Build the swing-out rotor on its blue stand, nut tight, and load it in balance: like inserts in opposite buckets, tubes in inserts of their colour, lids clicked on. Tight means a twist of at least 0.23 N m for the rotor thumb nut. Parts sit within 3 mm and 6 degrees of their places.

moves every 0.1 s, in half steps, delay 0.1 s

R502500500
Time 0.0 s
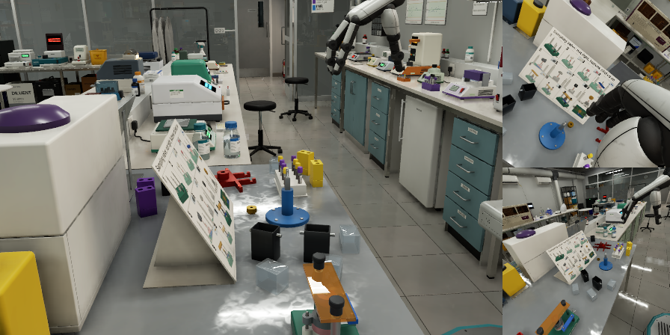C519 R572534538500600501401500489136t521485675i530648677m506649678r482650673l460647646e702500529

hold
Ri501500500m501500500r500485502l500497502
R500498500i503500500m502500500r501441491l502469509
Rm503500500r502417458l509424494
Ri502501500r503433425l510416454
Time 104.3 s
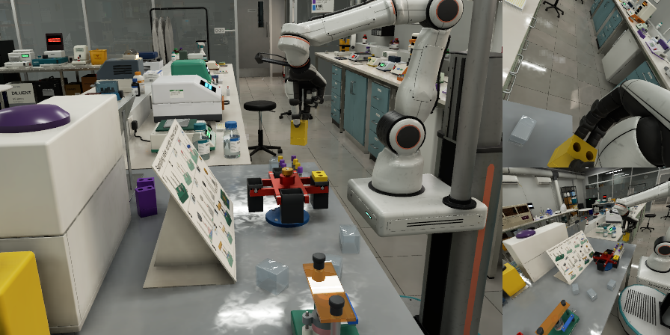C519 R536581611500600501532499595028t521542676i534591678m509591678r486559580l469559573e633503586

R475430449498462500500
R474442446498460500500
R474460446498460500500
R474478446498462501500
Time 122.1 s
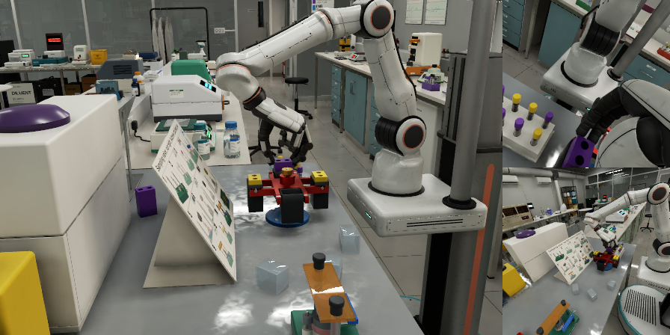C519 R520600556499599516600499509044t521533676i533598678m509597678r486561579l469559572e581506573

R501510502
hold
hold
R502498500
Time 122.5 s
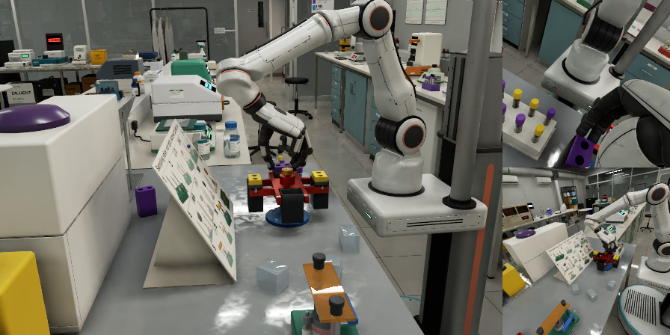C519 R520602556499599515600500509044t521533676i533598678m509597678r486561579l469559572e580506572

R502498500500500500500t501513498i500494499m500493498
Rt500504499i500498499m500498499
R501496502t500499500i500501500m500501500
Rt500499500i500502500m500501500
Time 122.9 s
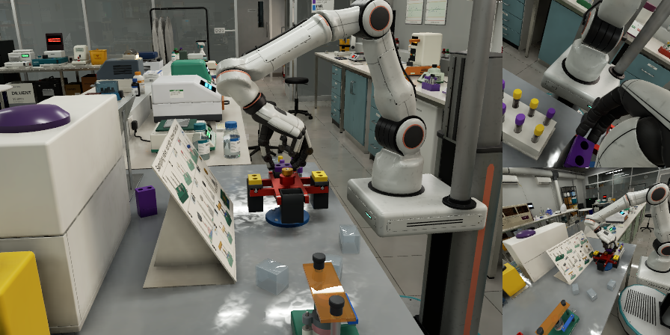C519 R520602556499599515600500509045t521532676i534598678m509598678r486561579l469559572e580506572

Rt500499500i500502500m500502500
Rt500498500i500502500m500502500
Rt500495500i500505500m500506500r500499502l500499502
Rt501496500
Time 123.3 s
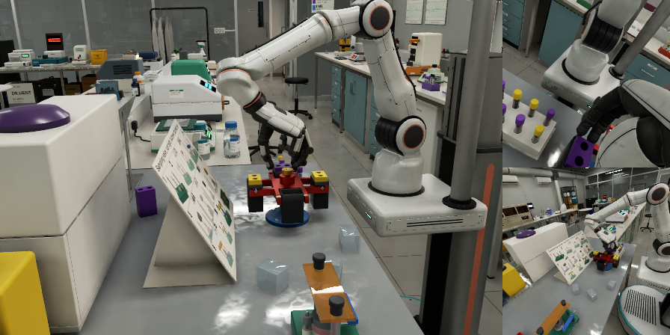C519 R520602556499599515600500509052t521528677i534602678m509602678r486561580l469559573e580506572

Rt501499500r500497508l501497507
R502498500r500498505l501499504
R502486500r500496506l501498507
R501472502r500497505l501499506
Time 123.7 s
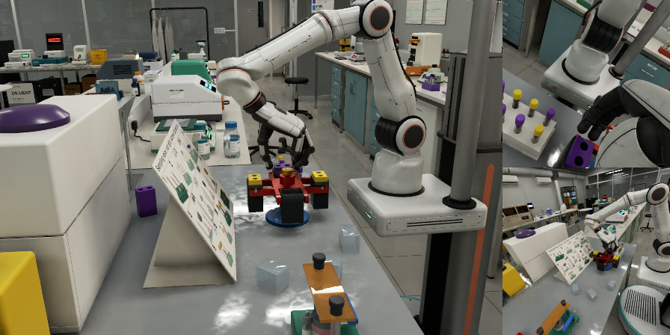C519 R520601556499599515600500509057t521527677i534605678m509605678r486558586l469557578e580506572

R501464502
R497466503500496500500r500500503
R481472510501478496500r500501502
R463480516499460494500l500500501
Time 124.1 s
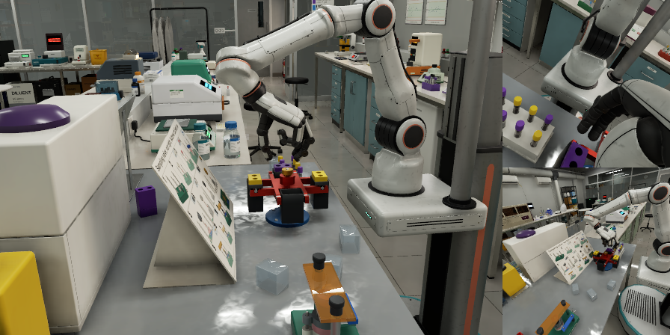C519 R519594557498599515599500512057t521527677i534605678m509605678r486555592l470556584e582506573

R452490519498448491500r500501502
R447494522498440491500
R445496524500438492500
R443496523501438494500
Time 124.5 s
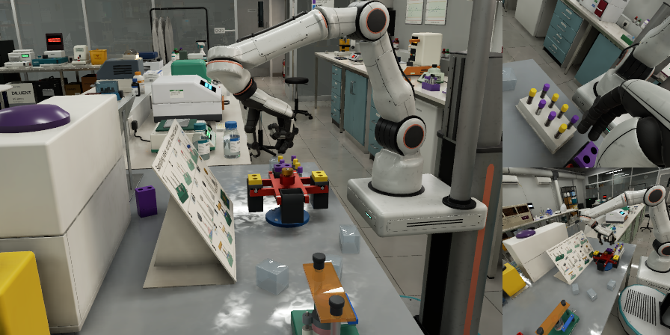C519 R507592561500599512583494555057t521527677i534605678m509605678r486557594l469556585e576508569

R443494523499438494500
R445494524499438494500
R444494526499438496500
R445494524499438498500
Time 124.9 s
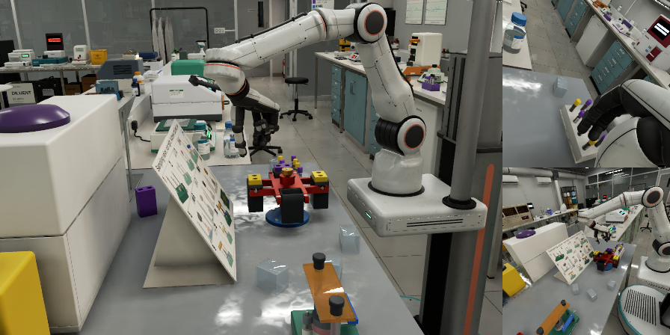C519 R495591566501599510549491586057t521527677i534605678m509605678r486557594l469556585e575509568

R443492523497438497500
R445492524497438497500
R445492524499436498500
R445492524498436500500
